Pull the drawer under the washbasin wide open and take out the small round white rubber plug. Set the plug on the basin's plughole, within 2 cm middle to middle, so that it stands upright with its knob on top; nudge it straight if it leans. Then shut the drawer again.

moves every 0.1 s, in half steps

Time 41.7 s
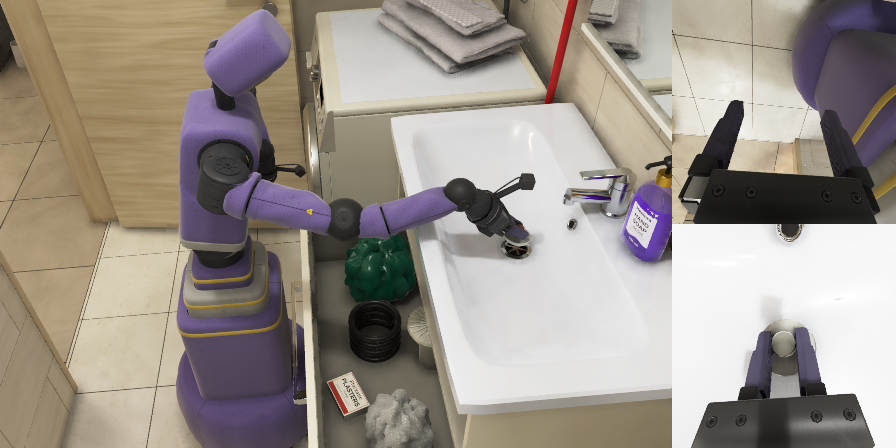C542 R589723488574566514519500402019e498699474 L444791595500600500506500400068e428700626

hold
hold
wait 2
R494512498
R494526498
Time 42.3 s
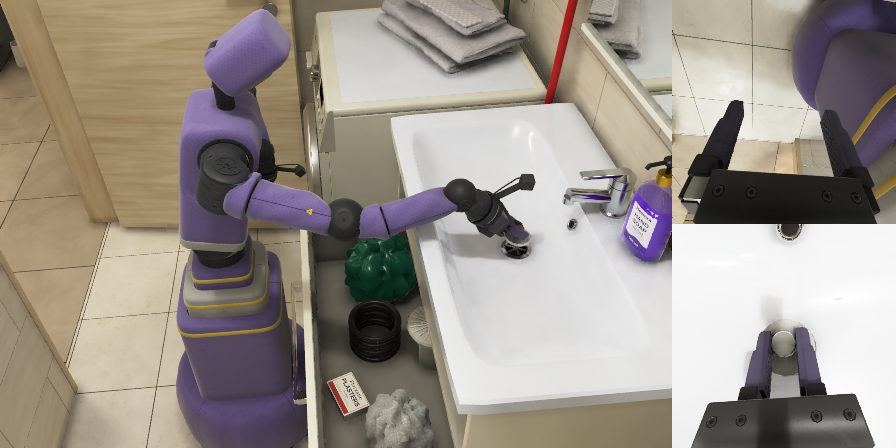C542 R589724488574566514519500402019e498700474 L444791595500600500506500400068e428700626

R496528500500500498500
R496522500
R494516498500500498500
R494512498502500498515
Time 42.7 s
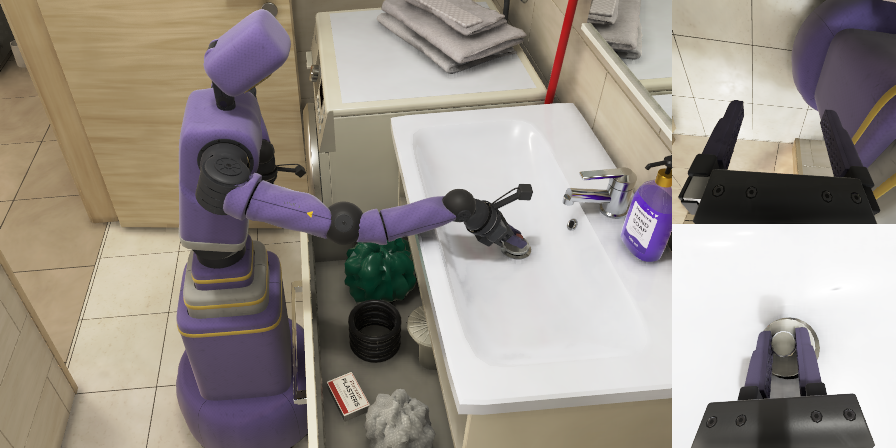C542 R589730488574565514519500402019e497702475 L444791595500600500506500400068e428700626

R494506498
hold
hold
hold
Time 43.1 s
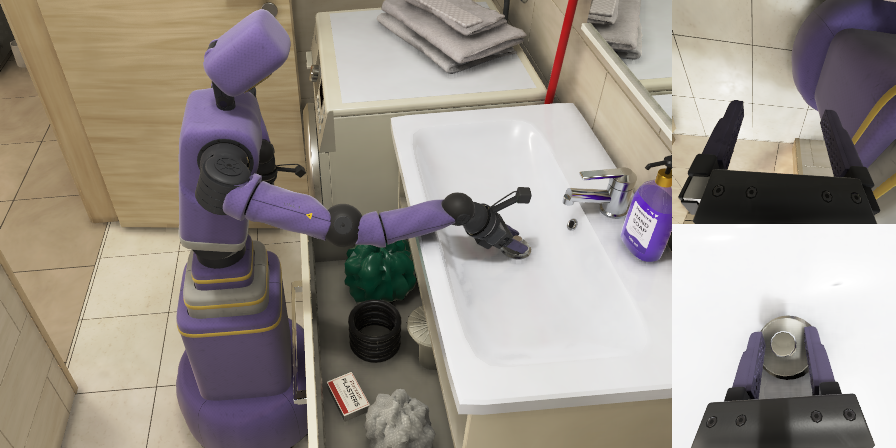C542 R589731487575565515519500402034e497703475 L444791595500600500506500400068e428700626

hold
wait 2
R480468500504492504500
R464436499510484505500
R443424494514476503500
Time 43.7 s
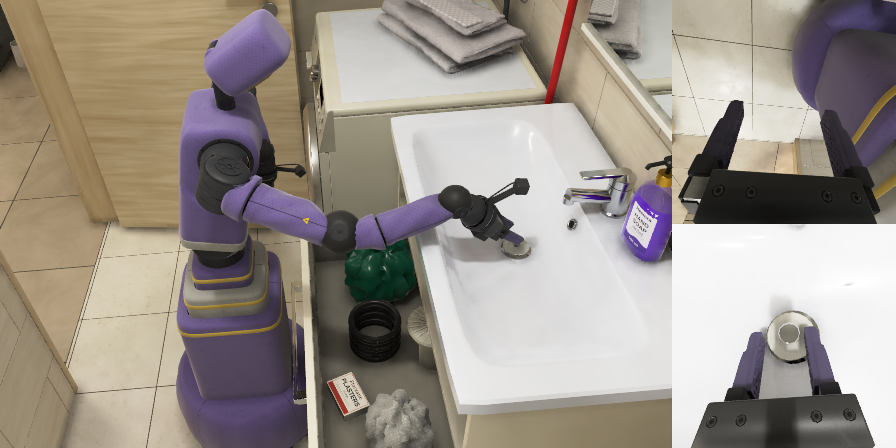C542 R584723488572566524527506404034e496703470 L444791595500600500506500400068e428700626

R427424493514470501496
R415434490514468495500
R405446487511468489492
R400458481509472485500
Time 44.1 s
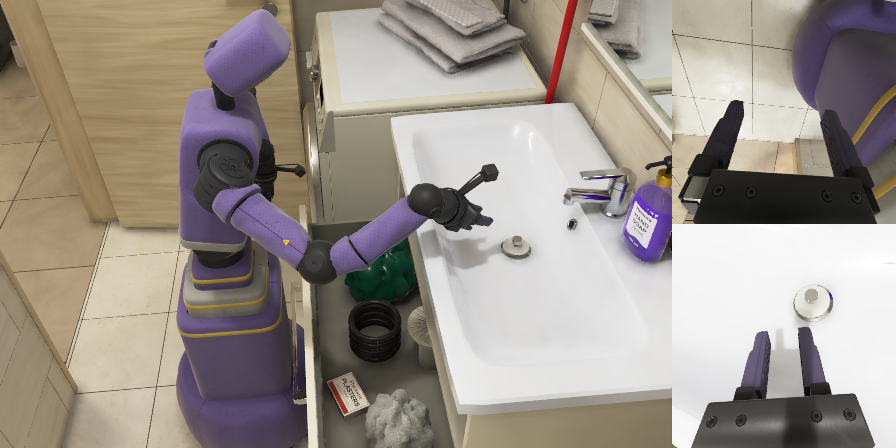C542 R565709485568559545548511413024e486706454 L444791595500600500506500400068e428700626

R398466480507478483493
R396476476503482484500e417516438
R396486474501486484494
R400496473499490486500
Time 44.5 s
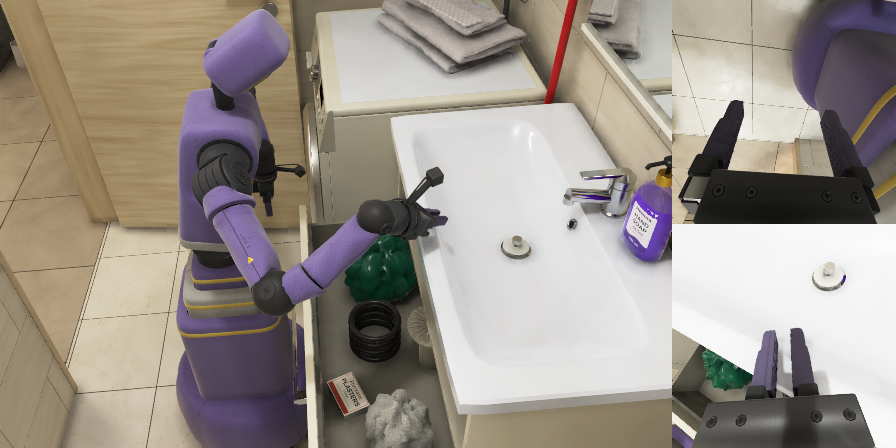C542 R543705479569549553559506419011e467709439 L444791595500600500506500400068e428700626

R404504475497490488496e407512469
R408522475494492494500e417540494
R411542469490496501495e419552510
R415558464489500509500e421550520
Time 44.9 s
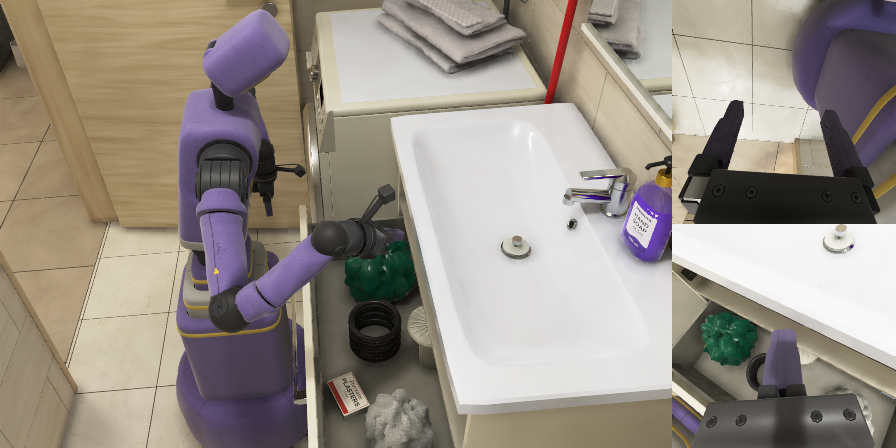C542 R524712473568550553562499421000e447716436 L444791595500600500506500400068e428700626

R419570466487502515500
R423576468487502517500
R425578468489502519500
R425580466488504521500
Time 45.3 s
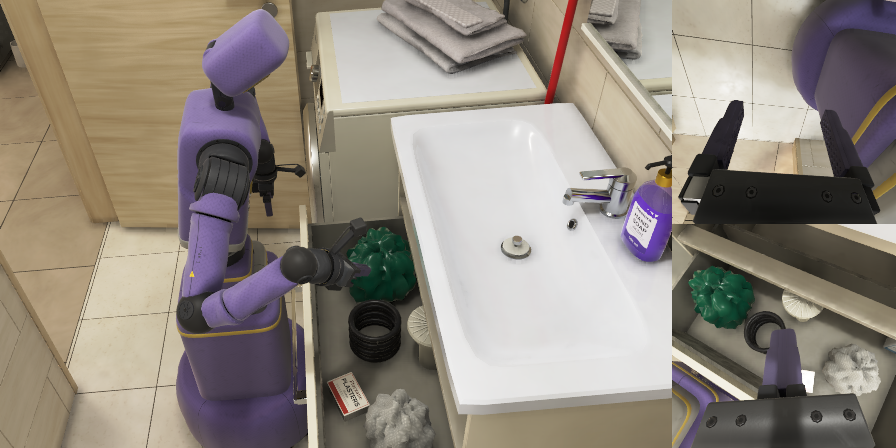C542 R507728466562563547560500420000e430724442 L444791595500600500506500400068e428701626

R425580468488506523500
R425578468488508523500
R425578468488508523500
R424578470488510523500
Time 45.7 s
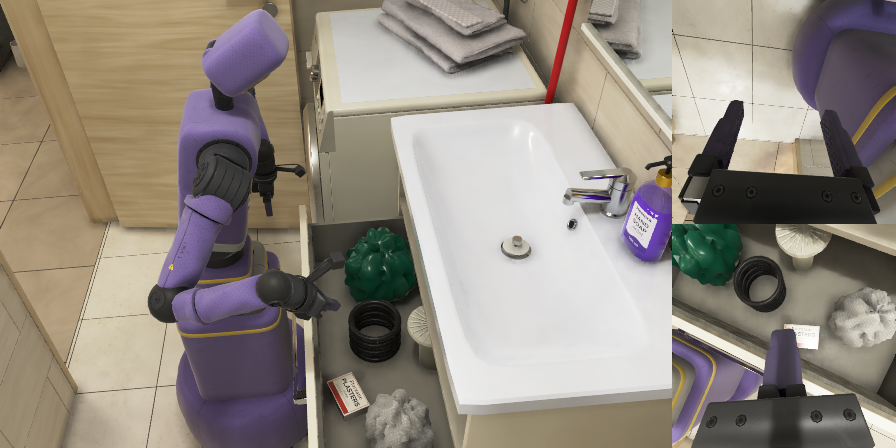C542 R491746459553576537555503416000e414725450 L444791595500600500506500400068e428701626

R422578470488512523500
R420578472488514523500
R420580472488516523500
R426584473488516521500
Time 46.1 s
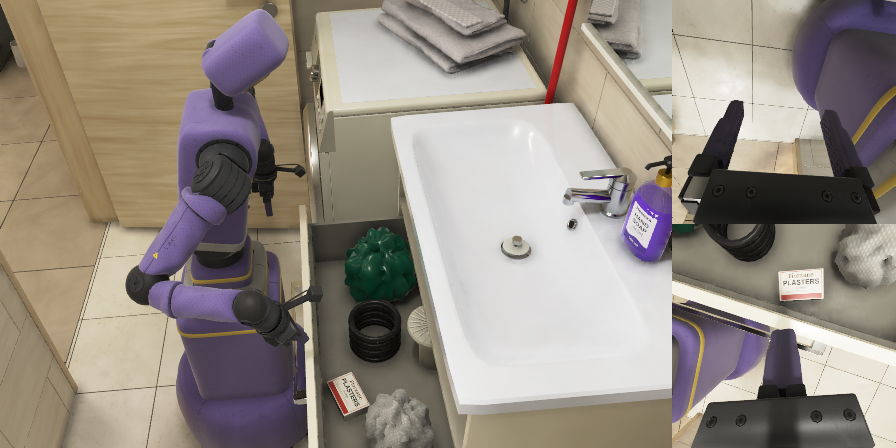C542 R474764453543587525545503411000e402723460 L444791595500600500506500400068e428701626

R436586475489516517500
R456582479491514511500
R477576486492510505500
R491548491496506500500
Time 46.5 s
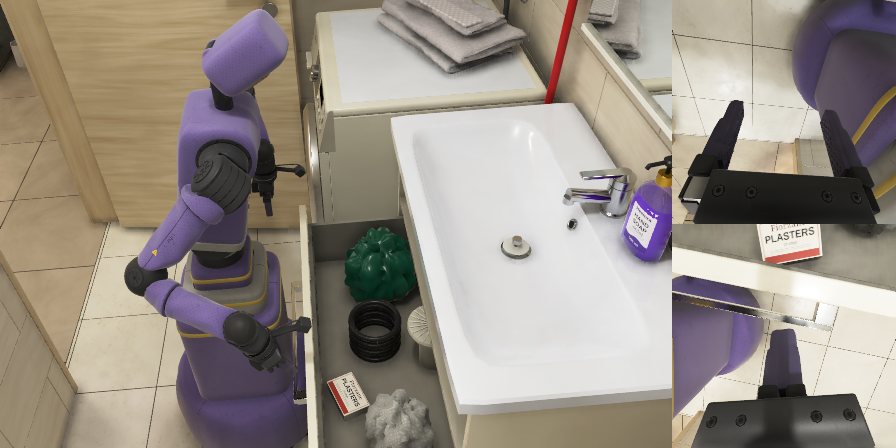C542 R466781449540590516536500407000e399725467 L444791595500600500506500400068e428701626

R498516496
R498502500
hold
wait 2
R500498498
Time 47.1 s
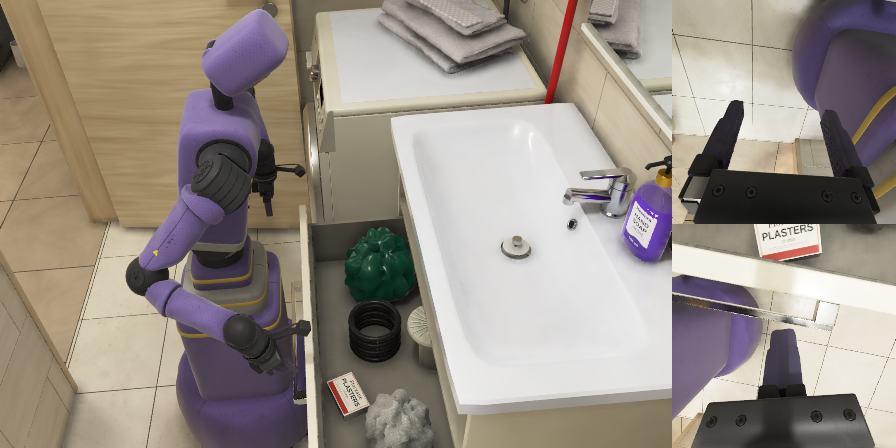C542 R466782449540590515536500407000e400725468 L444791595500600500506500400068e428701626

R504498498
hold
hold
R502500500
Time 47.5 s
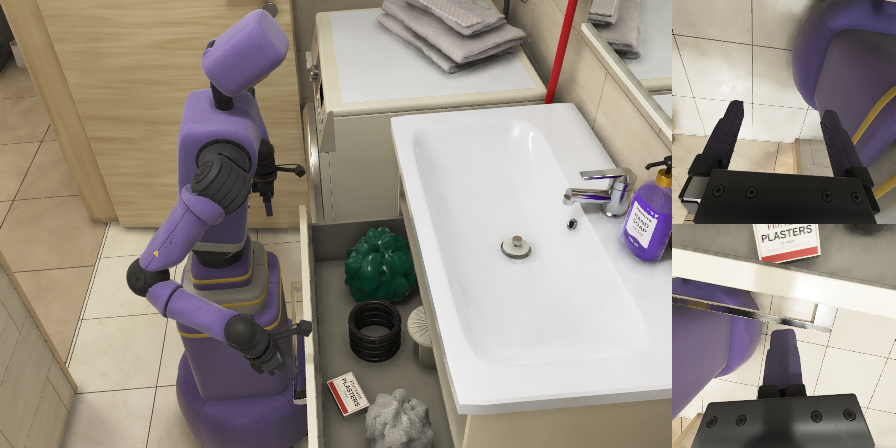C542 R467782449540590515536500407000e400725467 L444791595500600500506500400068e428701626

R512500499
R522500500500502498500
R524500502
R526500502
